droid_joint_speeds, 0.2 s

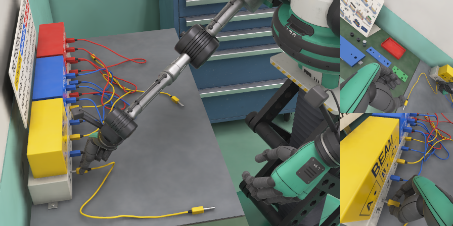R joints 57 -1 -46 44 -1 -87 156, 657 -123 48, 58 8 -81, -28 -91 -29, 2, tips 15 34 124, 17 57 126, 6 45 63, -10 43 56, -22 41 51. L joints 53 112 -52 127 119 -35 63, 421 304 318, 14 -81 -57, -81 -42 40, 25, tips 15 -26 124, 21 -67 126, 4 -67 125, -12 -68 122, -27 -69 109. Torso joints 272. Base. Camera 805 795 939, -32 -71 -62, -90 43 -3

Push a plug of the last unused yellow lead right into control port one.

[0.00, 0.01, 0.00, 0.02, 0.00, -0.01, 0.00, 1.00, 0.000, 0.000, 0.000, 0.000, 0.000, 0.000, 0.000, 0.000, 0.000, 0.000, 0.000, 0.000, 0.000, 0.000, 0.000, 0.01, 0.02, -0.01, 0.01, 0.02, 0.01, -0.02, 0.73, 0.000, 0.000, 0.000, 0.000, 0.000, 0.000, 0.000, 0.000, 0.000, 0.000, 0.000, 0.000, 0.000, 0.000, 0.000, 0.000, 0.000, 0.000, 0.00]
